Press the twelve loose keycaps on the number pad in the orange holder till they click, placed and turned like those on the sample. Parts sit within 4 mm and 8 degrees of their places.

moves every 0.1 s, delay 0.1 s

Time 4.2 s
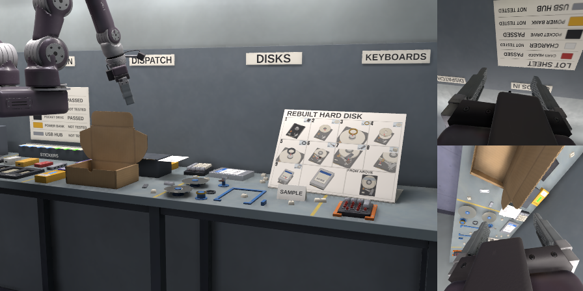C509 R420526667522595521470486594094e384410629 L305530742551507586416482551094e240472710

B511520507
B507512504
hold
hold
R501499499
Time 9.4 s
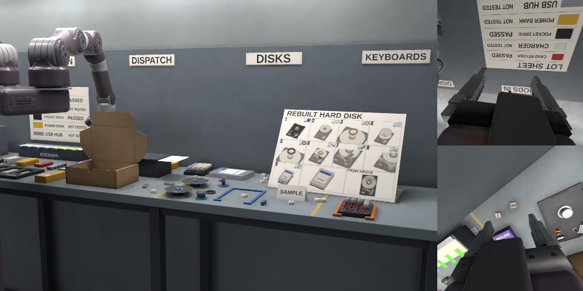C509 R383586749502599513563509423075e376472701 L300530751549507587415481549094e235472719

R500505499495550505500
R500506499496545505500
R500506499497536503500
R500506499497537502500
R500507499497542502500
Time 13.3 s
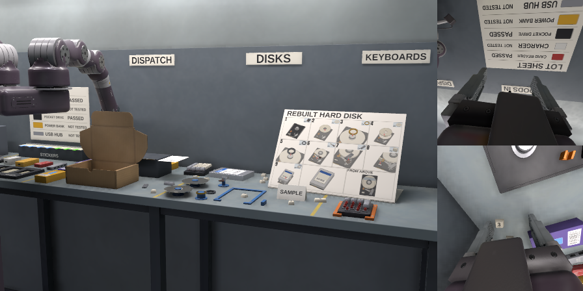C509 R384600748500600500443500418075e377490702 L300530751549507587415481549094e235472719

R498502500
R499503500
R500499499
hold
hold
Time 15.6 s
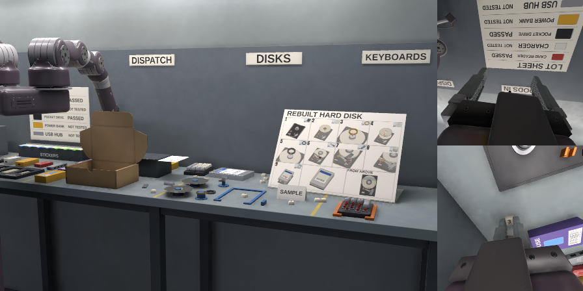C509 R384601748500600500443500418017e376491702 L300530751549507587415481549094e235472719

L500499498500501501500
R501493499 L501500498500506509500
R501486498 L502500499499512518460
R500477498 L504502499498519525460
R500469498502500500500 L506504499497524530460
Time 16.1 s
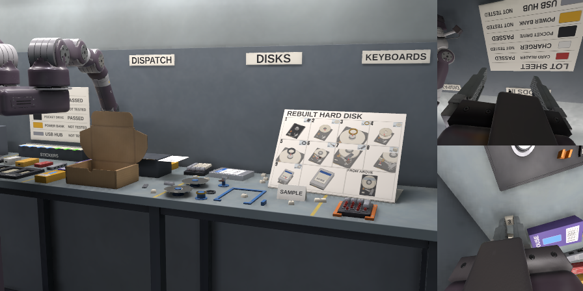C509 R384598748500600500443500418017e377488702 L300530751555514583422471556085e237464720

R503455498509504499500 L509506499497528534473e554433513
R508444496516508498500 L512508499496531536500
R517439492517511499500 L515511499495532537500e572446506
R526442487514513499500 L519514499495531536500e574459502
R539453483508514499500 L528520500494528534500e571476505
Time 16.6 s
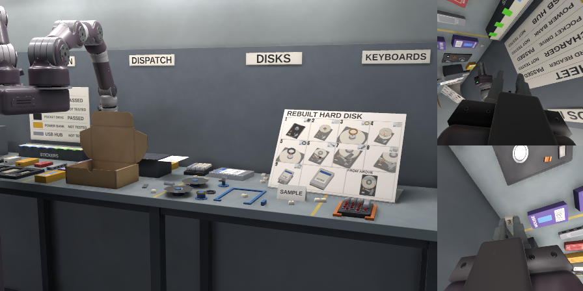C509 R387574747503598519435517426017e378459697 L306535752566558547488447584028e265432726

R550466479502515500500 L536526502494525531500
R557481476500517501500 L545532503494516523500
R560492472499518501500 L551538502496508515500
R559498466499518500500 L554540500499503510500
R557499459500519500500 L554540499502501509500
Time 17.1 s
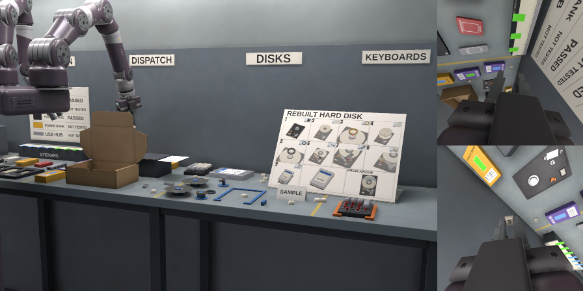C509 R412558736509596525417521449017e391444685 L327550754543589518541463583028e301431733

R551499452500519500500 L553540500505500509500
R545498447499519500500e516497487 L552540500506498508500e557540491
R538495443499518501500 L552541500505495505500
R533491440499518501500 L551540500502492502500
R526489437499516500500 L545536501499490499500
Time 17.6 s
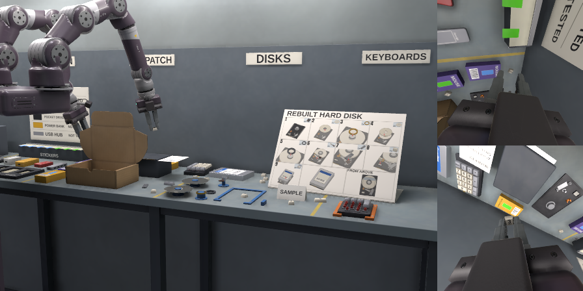C509 R437557711516597520404520479017e406440673 L356571756528593525545464582028e331450731

R520489437499512499500 L536530501496489497500
R514490444500508497500 L522520501496491497500
R509493454500504496500 L510511501498495499500
R508494458500502495500 L505507501498497499500
R508496461500502495500 L504505501499498499500
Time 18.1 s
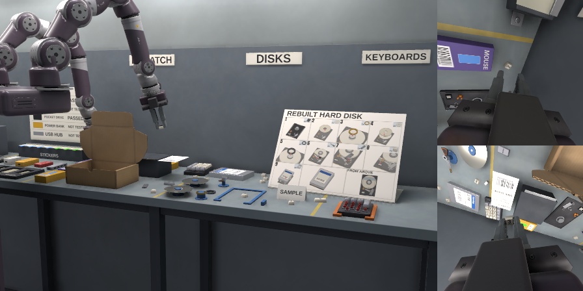C509 R447552683523596517403524498017e410432657 L374584756526593524531468589028e344464730

R507497465499502495500
R504499473 L499501500500499500500
L498500499
R500500496
hold
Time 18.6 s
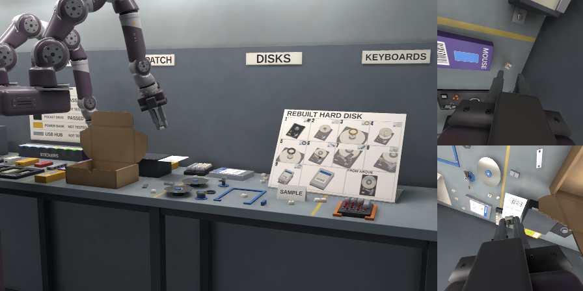C509 R449551668529594516405530500017e412430649 L375586757526594524529469591028e345466730

hold
hold
hold
R498499500 L498498499
hold
hold
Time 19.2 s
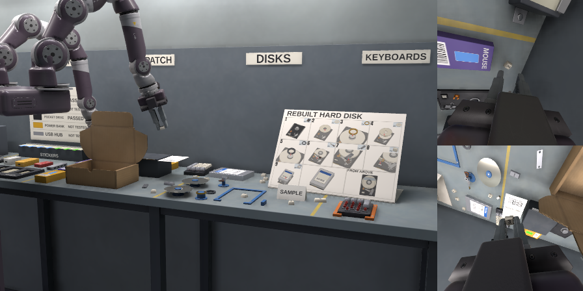C509 R450551668529594516405530500017e412430649 L375585757526594524529469591028e345466730

hold
R499499500 L499498500501506501500
L499497500503513503540
L500496499504520505540
L500496499505524507540
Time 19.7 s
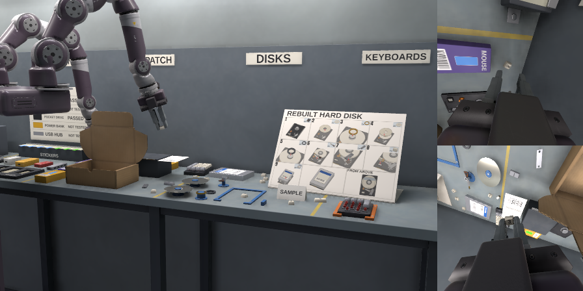C509 R449551668529594516405530500017e412430649 L374585757526594523541468585049e344465730

L501497499506527508512
L502497498505527508500
L502498497501520506500
L502500497499511505500
L501501498498505504500
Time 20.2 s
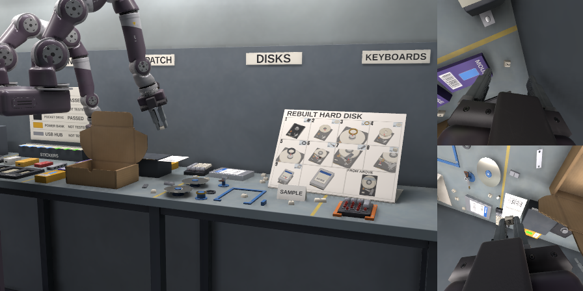C509 R449551668529594516405530500017e412430649 L376584756523596519576471558076e345464730

Re499500500 L501500498498504504500e509500505
L501500498498505504500
Re499501500 L502501498498505504500e513498509
Re499501500 L502501498498505504500e515497510
L503500499498505504500
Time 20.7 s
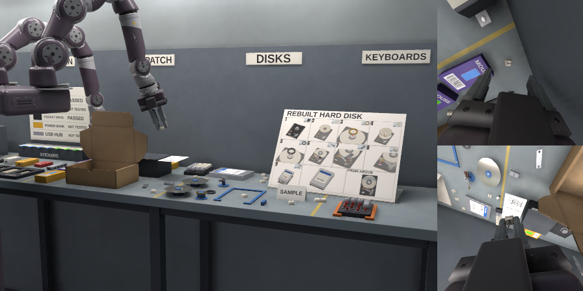C509 R449551668529594516405530500017e412430649 L377585755516598514583479552076e349463732

L502500499498505503500
L500501498499507503500
L499501497499512503500
L500501498499516503500
L500502498499519504500
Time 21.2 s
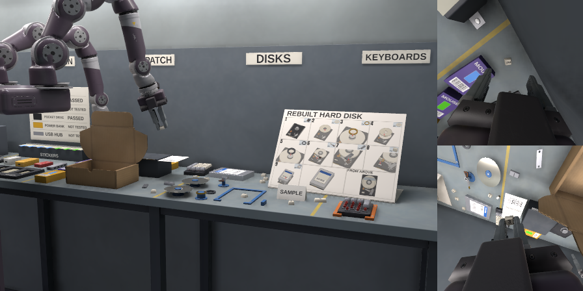C509 R449551668529594516405530500017e412430648 L378585754511599509591486538076e353464734

L500502499500528504500
L500501499501538505500
L500502499500540505500
L500502499500536505500
L499502499499538504500
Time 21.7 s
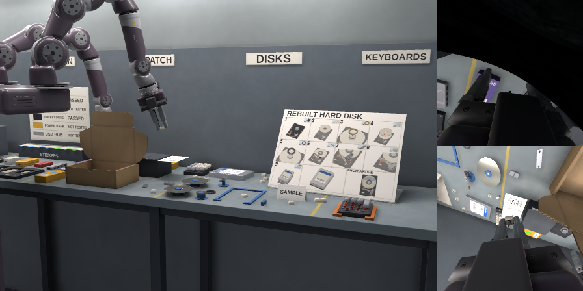C509 R449551668529594516405530500017e412430648 L378587754506600504598495480076e354466734

L499502499498542504500
L499503500498540504500
L500503500499534503500
L499505500499528501500
L499507499499523501500
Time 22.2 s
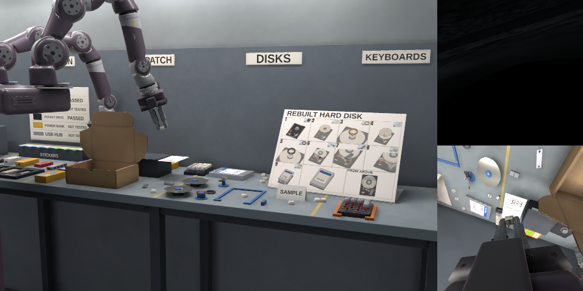C509 R449551668529594516405530500017e412430648 L379589754500600500564500423076e355469734

L499508499499515500500
L499509499500506500500
L498506500
hold
hold
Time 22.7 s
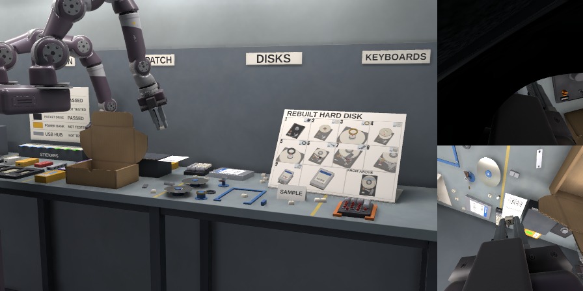C509 R449551668529594516405530500017e412430648 L379593754499600500549500413076e356473735

hold
L500500499
L500502499
L500504500
L500504500500501500500
L500503499
L500503499
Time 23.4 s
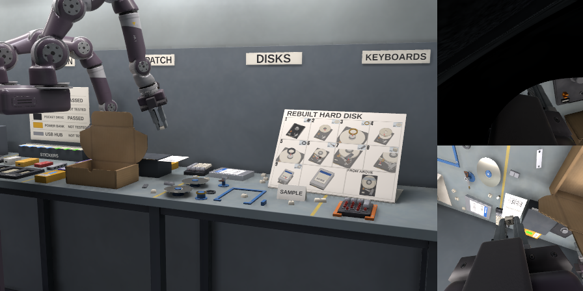C509 R449551668529594516405530500017e412430648 L379594754499600500549500413076e356475735

L500504500
L499504500
L499503499
L499504499
L499504500
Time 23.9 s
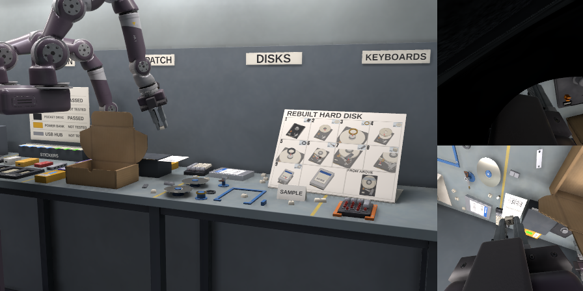C509 R449551668529594516405530500017e412430648 L379597754499600500548500412076e356477735

L499504500
L499504500
L499504499
L499499500
hold
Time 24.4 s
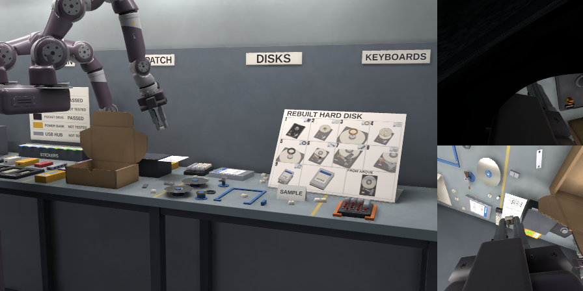C509 R449551668529594516405530500017e412430649 L379599754500600500548500412076e356479735

hold
L499499499
hold
hold
L499499500500500499460
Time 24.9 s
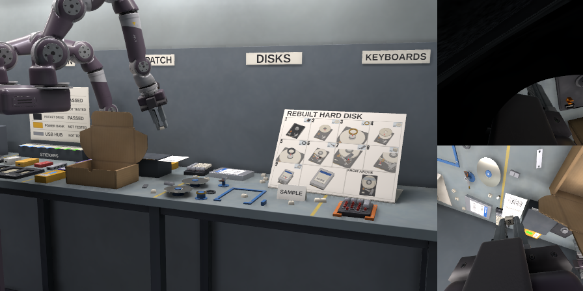C509 R449551668529594516405530500017e412430648 L379599754499600500548500412076e356479735

L499499500500500499460
L499499500500500500460
L499499499500500500477
hold
hold
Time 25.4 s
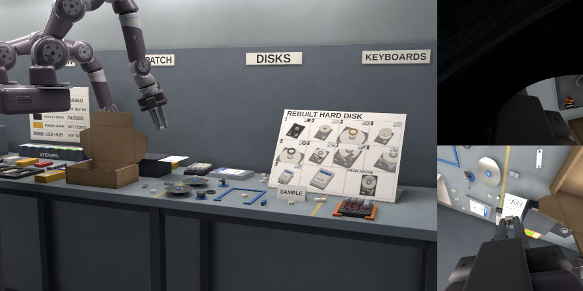C509 R449551668529594516405530500017e412430648 L379598754500600500548500412017e356479735

L499500500
L499500500500500500495
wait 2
R493490497 L499495500
R487480493 L499490500
R479468488500500501500 L499483500
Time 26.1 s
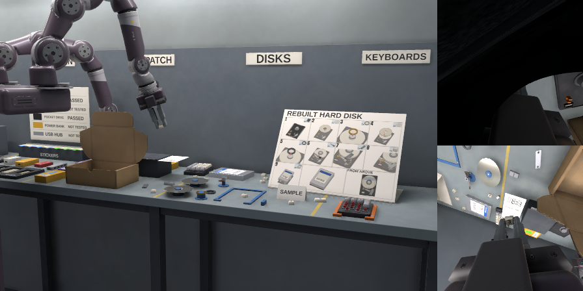C509 R448548668529594516405530500017e410429648 L380597754500600500548500412017e356478735

R474461484499500502500 L498477499
R473458483 L498469500502499497500
R474460484499501502500e454475475 L498462500505498494500
R478468488e459482478 L492454502511496487500
R483476491e470488483 L484447504516494480500
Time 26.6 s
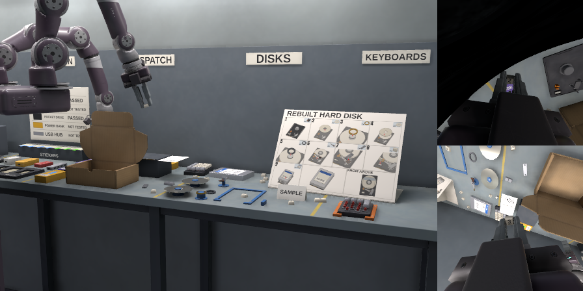C509 R436529660528595515404528500017e391414637 L379582754507600506550502413017e354464733

R490485494e483494491 L473446505514493483500
L463451507507493492500
L470447507502493498500
L482438506500495500500
L489431504500497501500
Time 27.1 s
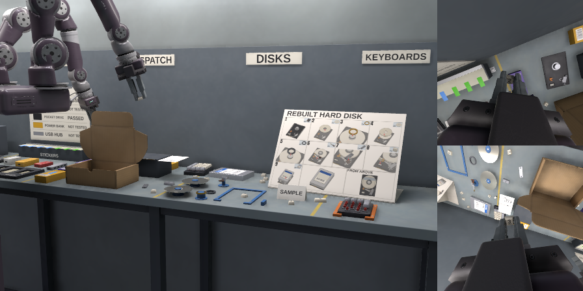C509 R432524659527595515404527500017e382411632 L365553756525594524561504421017e337437728

L491429502
L491442501
L491459502499500501500
L494478502
L498492502
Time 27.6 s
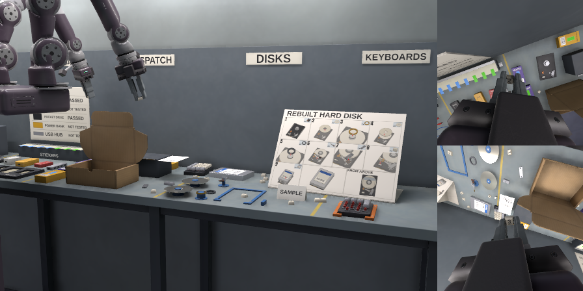C509 R432524658527595515404527500017e382411632 L360524757523594525562505422017e319416713

hold
hold
hold
hold
B500499500
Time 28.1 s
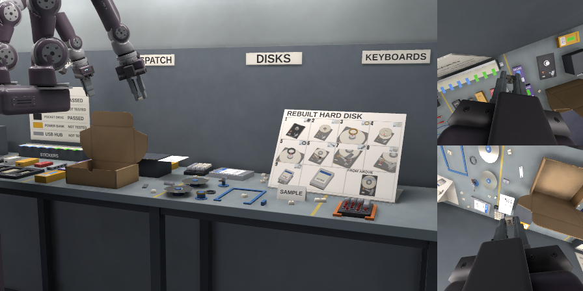C509 R433524659527595515404527500017e382411632 L360524758523594524562505422017e318415712

B500495499
B500488497
B499481496
B499474495
B498467493
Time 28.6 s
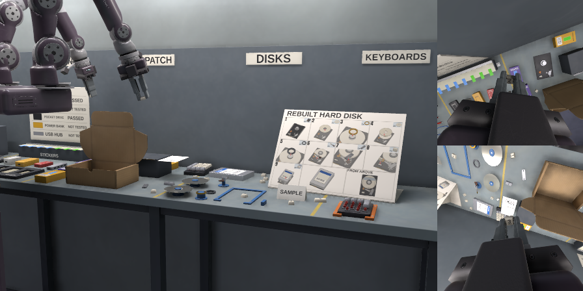C509 R436524654527595514404528501017e385411628 L364524754523594524562505421017e322415709

B498460491
B498455490
B498450490
B498445489
B497440487
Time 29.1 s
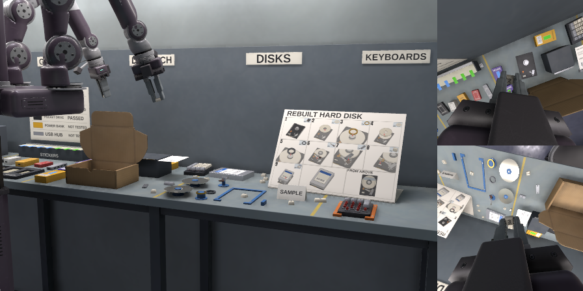C509 R453524633528595514404528504017e400411611 L385524735524594523559505419017e340415693

B497436486
B497432485
B497431485
B496429485
B496428485
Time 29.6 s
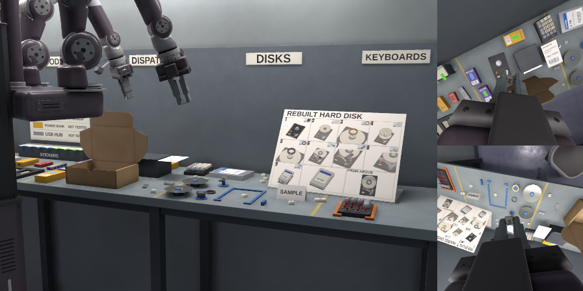C509 R478524601528595512404527509017e422411582 L415524706525594522554505416017e366415668

B496428485
B497428485
B497429485
B497430485
B496434486
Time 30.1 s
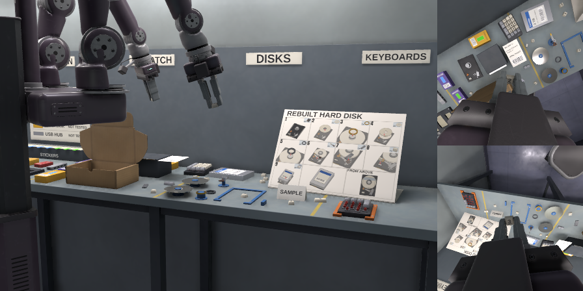C509 R502524564529595511405527515017e446411549 L445524673526594521550505413017e394415637

B497437486
B497441487
B497444488
B498450490
B498456491
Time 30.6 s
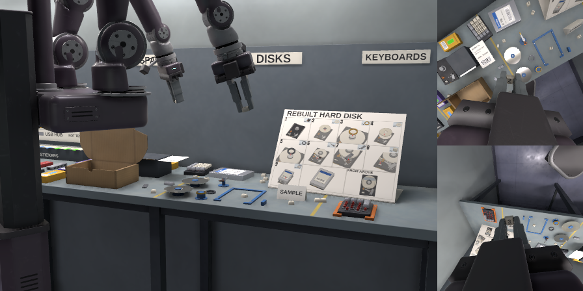C509 R520524532529595509406527519017e464411519 L469524644527594520545506411017e417415610

B498461491
B499467493
B499474494
B499481496
B500488498
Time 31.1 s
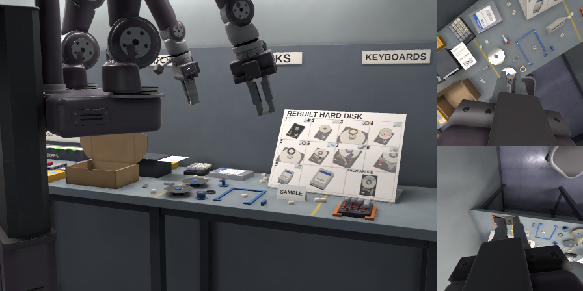C509 R530524514530595509406527522017e474411501 L482524627527594519543506410017e430415593

hold
B505497498
B513493496
B524486494
B534480492
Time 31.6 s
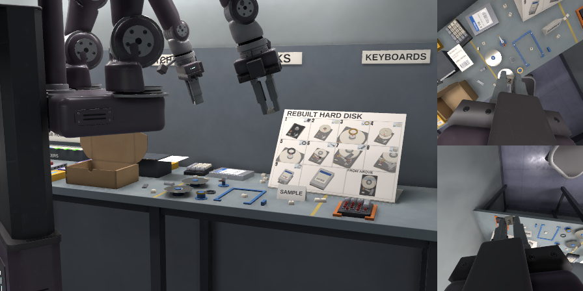C509 R533523513531595508407528523017e478411498 L486523626529594518542505409017e435415591

B542475489
B548470487
B553467486
B556466486
B558465485
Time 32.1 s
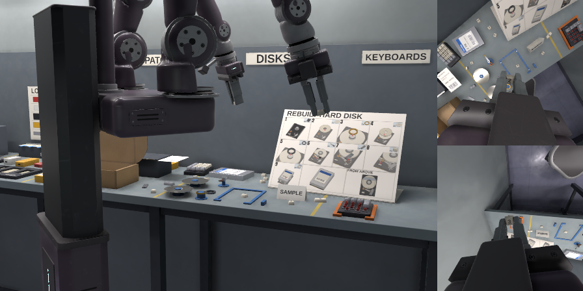C509 R563524509530595507408527527017e504411497 L521524624529594517538505408017e464415591

B557466485
B555467486
B551469487
B545473489
B538477490
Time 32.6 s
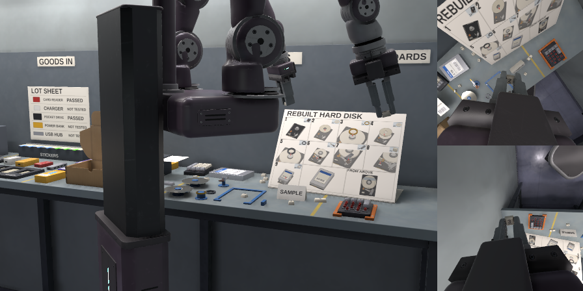C509 R597524503530595505409527532017e537411495 L560524620529594516533505406017e502415591

B529483492
B520488495
B509494498
hold
hold
